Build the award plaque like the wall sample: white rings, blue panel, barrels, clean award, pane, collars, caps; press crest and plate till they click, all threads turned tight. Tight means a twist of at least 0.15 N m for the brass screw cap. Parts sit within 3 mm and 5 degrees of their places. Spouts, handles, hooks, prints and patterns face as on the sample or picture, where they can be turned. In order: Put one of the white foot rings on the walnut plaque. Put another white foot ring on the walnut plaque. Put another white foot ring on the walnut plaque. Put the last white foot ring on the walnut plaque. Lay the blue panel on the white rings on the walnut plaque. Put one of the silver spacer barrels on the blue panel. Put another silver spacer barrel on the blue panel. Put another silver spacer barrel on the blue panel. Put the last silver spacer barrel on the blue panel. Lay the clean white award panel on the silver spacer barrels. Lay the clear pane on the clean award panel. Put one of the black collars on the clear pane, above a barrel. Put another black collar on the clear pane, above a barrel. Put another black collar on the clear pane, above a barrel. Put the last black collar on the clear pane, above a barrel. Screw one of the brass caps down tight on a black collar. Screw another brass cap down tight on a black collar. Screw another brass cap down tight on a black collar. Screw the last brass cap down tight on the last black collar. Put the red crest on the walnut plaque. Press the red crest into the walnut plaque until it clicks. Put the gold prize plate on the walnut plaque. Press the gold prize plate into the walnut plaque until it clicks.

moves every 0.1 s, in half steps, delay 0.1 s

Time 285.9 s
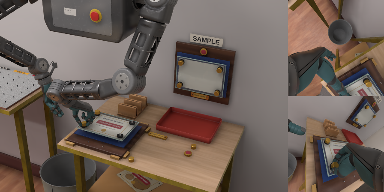C529 R434736622500600501591500542014t514533623i524562625m505562624r490543556e488658572 L410730650579549463545413479096t515512623i524394624m506394625r490459566e332621621

Rt503531485i497482493m501485492
Rt502528488i497484494m501487493
hold
Rt503533484i497481492m500485492
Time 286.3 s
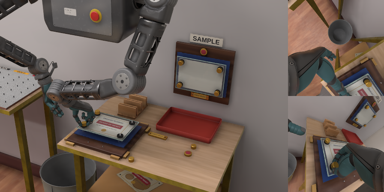C529 R434736622500600501591500542014t514533623i523562625m506563624r490543556e488658572 L410730650579549463545413479096t515512623i524394624m506394625r490459566e332621621

Rt503529487i497483494m500486493
Rt504527489i497485495m500487494
Rm499487494
hold
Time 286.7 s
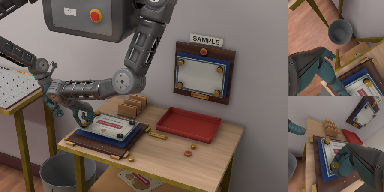C529 R434736622500600501591500542015t513533623i523562625m507563624r490543556e488658572 L410730650579549463545413479096t515512623i524394624m506394625r490459566e332621621

hold
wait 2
Rt506527489
hold
hold
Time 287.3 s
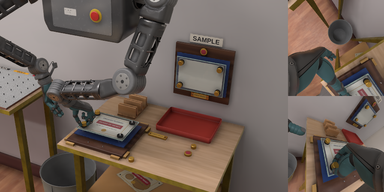C529 R434736622500600501591500542015t513533623i523562625m507563624r490543556e488658572 L410730651579549463545413479096t515512623i524394624m506394625r490459566e332621621

hold
hold
Rt507527488
hold
hold
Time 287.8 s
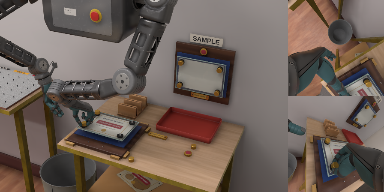C529 R434736622500600501591500542015t514533623i523562625m507563624r490543556e488659572 L410730650579549463545413479096t515512623i524394624m506394625r490459566e332621621

hold
hold
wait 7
Rt505526489i498485494
R501498502t503513496i499493498m500494498
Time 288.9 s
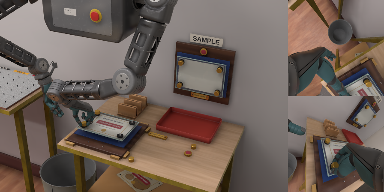C529 R434736622500600501591500543015t515533623i523562625m507563624r490543556e488659572 L410730650579549463545413479096t515512623i524394624m506394625r490459566e332621621

Rt500499500i500501500m500501500
R501498502498502501500t500498500i499503500m500503500
R501498502498498501500t500496500i499504500m500505500e509504508
R501500502500478500500t500494500i500505500m500506500r500499503e526510508
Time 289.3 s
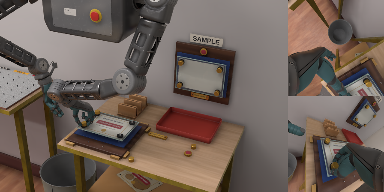C529 R434735622499600500591501542020t514530624i523565625m507565624r490543556e488659572 L410730650579549463545413479096t515512623i524394624m506394625r490459566e332621621

R501500502500452500500i500504500r500499505
R502502499500422500500m500501501r500499505
R502500499500400500500i500501500r500499506e606522510
R503500500500386500500r500499505
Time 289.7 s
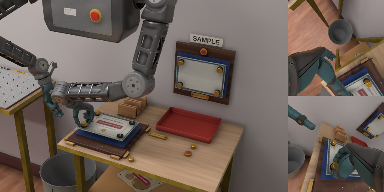C529 R434735622499600500568501573030t514525624i523569625m507569625r490542561e497661572 L410730650579549463545413479096t515512623i524394624m506394625r490459566e332621621

R503500500500384500500r500499504
R500500500501384502500e623506549
R500500500501384502500
R502500503501384502500e610488587
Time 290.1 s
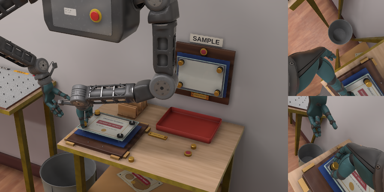C529 R434735622500600500495500600030t514524624i523570625m507569625r490540566e520664579 L410730650579549463545413479096t515512623i524394624m506394625r490459566e332621621

R501500502498388501500t501505501i501494500m500495500
R501500502498406501500t501511501i501489500
R500498503500430503500i500494500m500494500e543476583
R498498501500462503500t500505500i500497500m500494500
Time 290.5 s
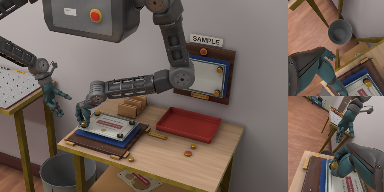C529 R435736622500600500431500573019t515530625i524563626m507564626r490540566e538661596 L410730651579549463545413479096t515512623i524394624m506394625r490459566e332621621

Rt500508498i499494499m499497499
Rt501519493i498488496m499493496r500500498
Rt501518494i498490497m499495497r500500497
R498500501500502500500t502514495i498492497m500496498
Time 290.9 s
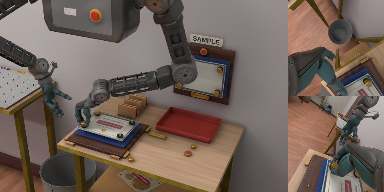C529 R435736622499600500424499565015t514532625i524562626m506562625r490540564e541659603 L410730650579549463545413479096t515512623i524394624m506394625r490459566e332621621

R498500501500504500500t503518494i498489497m500494498r500500497
R500500500500518500500t503521493i498488496m500493497r500500497
R500498500500534500500t504524491i498487495m500492496
R499500498499558498500r500501497e466518433
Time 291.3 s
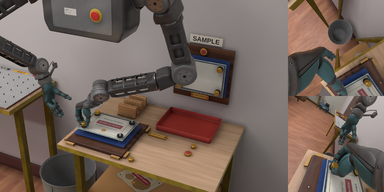C529 R435736622499600500429499571015t514532625i524562626m506561625r490540561e540659601 L410730651579549463545413479096t515512623i524394624m506394625r490459566e332621621

R497500500499574498500t504523492i498488496
R497498500500582500500t505527490i497485495m499490496r500501497
R497498500500582500500t506532487i497483494m499488495r500501498e432512434
R498498501500568500500t507534485i496482493m499486494r500501498
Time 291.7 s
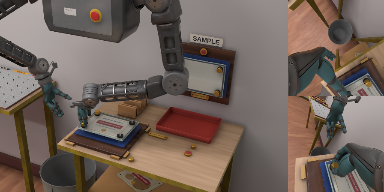C529 R435736622499600500471500596014t513532624i524562626m506562625r490542557e532663586 L410730650579549463545413479096t515512623i524394624m506394625r490459566e332621621

R498498501502550499500t506532486m500487494r500501499
R498498501502528499500t507530487i497483494r500501499
Rt506527489i498484494m500490495
Rt505520493i498488496m500493497
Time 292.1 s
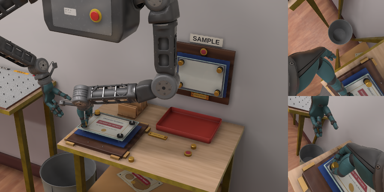C529 R435736622499600500502500600014t513532624i524562626m506562625r490543556e522664579 L410730650579549463545413479096t515512623i524394624m506394625r490459566e332621621

hold
Rt505519493m500494497
Ri498489496
hold
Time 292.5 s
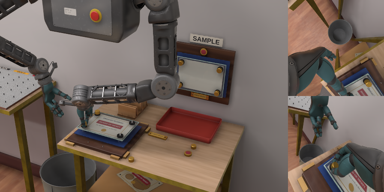C529 R435736622499600500501500600015t514532624i524562626m506561625r490543556e522664579 L410730650579549463545413479096t515512623i524394624m506394625r490459566e332621621

R498498501t505522492i498487495m500493497
R497498502t505524491i498486495m500492497
Rt505526490i497485495m500491496
Rt506529488i497484494m500490495
Rt506532486i496482493m500488495
Rt507534484i496481492m500487494
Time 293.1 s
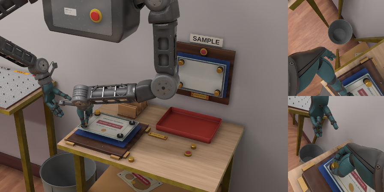C529 R435736622500600500501500600014t514532624i524562626m506561624r490543556e521664579 L410730650579549463544413479096t515512623i524394624m506394625r490459566e332621621

hold
Rt507533485i498481493
R498498501498506501500m500488495
R498498501498520501500t506532486i497482493
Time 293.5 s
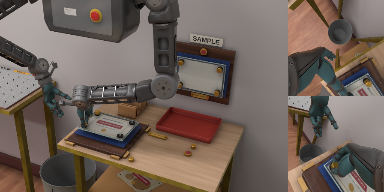C529 R435736622500600500502500600014t514532624i525562626m506561625r490543556e521664579 L410730650579549463544413479096t515512623i524394624m506394625r490459566e332621621

R497498500498540501500t506529488i496483494m499489495
R497498500500562500500t506527489i496484494m499490495e435498477
R497498500500578500500t506523491i497486495m499492496
R498498501499584498500t506522492m500493497
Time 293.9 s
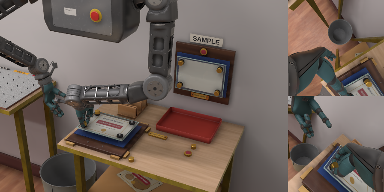C529 R434736622499600500533500595014t514532624i525562626m506561625r490543556e514664575 L410730650579549463545413479096t515512623i524394624m506394625r490459566e332621621

R498498501497580500500t506524491m500492497
R500498500499564498500t506527489i497484494m500490496
R500498500500544500500
R500498500500522500500t505526490m499491496
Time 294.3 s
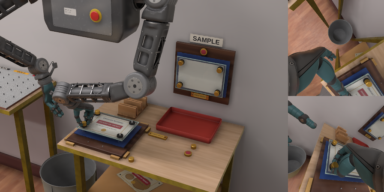C529 R434736622500600500574500568015t515532624i524562626m506561625r490543556e498661572 L410730650579549463545413479096t515512623i524394624m506394625r490459566e332621621

Rt504520493i498487495m500494497
hold
hold
Rt505522492m499493497
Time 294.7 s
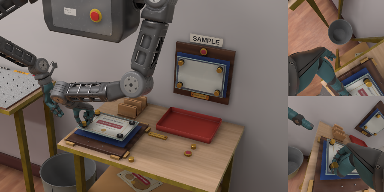C529 R434736622499600500578500563015t515532624i525562626m507562625r490543556e495660571 L410730650579549463545413479096t515512623i524394624m506394625r490459566e332621621

Rt505523492i497486495m499492497
Rt505524491i497485495
hold
Rt503519494i497489497m500494498
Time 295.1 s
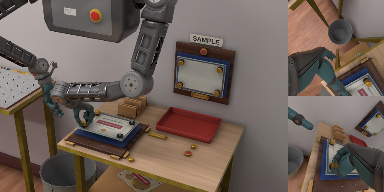C529 R434736622499600500577500563015t515532624i525562626m506561625r490543556e495660571 L410730650579549463545413479096t515512623i524394624m506394625r490459566e332621621

Rt501506498i499496499m500498499
R498498501t500499500i500501500m500501500
Rt500497500i501503500m500503500
R498498501500498500500t500496500i500505500m500505500
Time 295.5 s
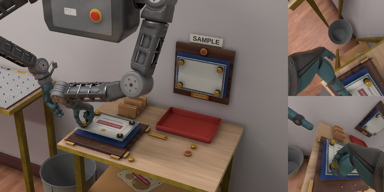C529 R434735623499600500577500563018t515530625i525564626m506562625r490543556e495660571 L410730650579549463545413479096t515512623i524394624m506394625r490459566e332621621

R498500501500480500500t501493500i499506499m500508500r500498504e523508507
R501500502500456500500t500495500i499504499r500499505
R503502500500428500500t500498500m500502500r500499505
R502500499500406500500r500499506
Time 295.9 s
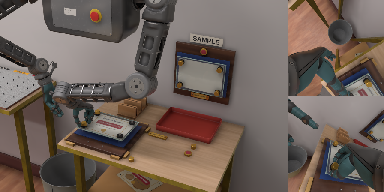C529 R434735623500600500564500577031t515524625i524569625m506570625r490542560e499662572 L410730651579549463545413479096t515512623i524394624m506394625r490459566e332621621

R502500499500394500500e617512534
R501500502501390502500r500499504
R501500502501390502500e614498564
R500500500498390501500
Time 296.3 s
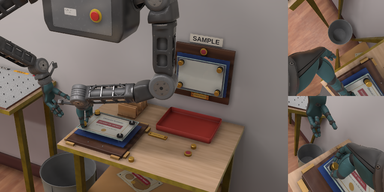C529 R434735623500600500496500600030t515524625i524570625m506569625r490540565e520664578 L410730651579549463544413479096t515512623i524394624m506394625r490459566e332621621

R501500502498392501500e592482594
R500498503500396503500t500507500i500495500m500495500
R501498502501412502500t500511500i500489500m500490500e556472606
R500500500498434501500t500506499m500493500
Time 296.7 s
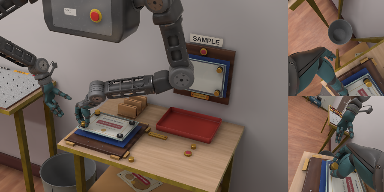C529 R434735622500600500431500572024t515528625i524567625m506566625r490540566e538661595 L410730651579549463544413479096t515512623i524394624m506394625r490459566e332621621

R498500501498464501500t500499499i500498500m500495500
Rt501516495i498494498m500494497r500500499
Rt503532487i497488495m500489494r500500497
Rt504538483i497484493m500485492
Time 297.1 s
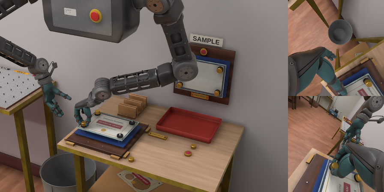C529 R434735622499600500416499555016t515531624i524562625m506562625r490540565e542658607 L410730650579549463545413479096t515512623i524394624m506394625r490459566e332621621

R498498501500502500500r500500497
R498498501500506500500t504536483i497483494m499483492r500500497
R498498501500518500500t504537482i497483494m499482491
R498498501499534498500t504538481i497483493m499482491r500500497
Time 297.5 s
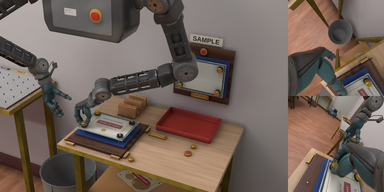C529 R435736622499600500418499557015t515532624i524562625m506562625r490540561e542658606 L410730650579549463545413479096t515512623i524394624m506394625r490459566e332621621

R498498501499556498500t505539480m499481490e471520429
R497498500497574500500t505538481m498481490r500501497
R498498501500582500500t505536482i497485494m498482491e444518414
R498498501500582500500t507535483r500501498
